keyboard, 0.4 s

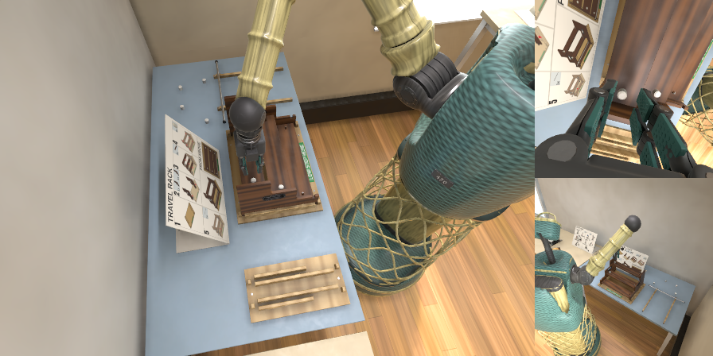R -51 775 487, -1 100 0, 98 1 17, 31. Base. Camera 1059, 0 87 49, 100 0 0

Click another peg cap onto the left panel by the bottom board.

B -3 0 0.3
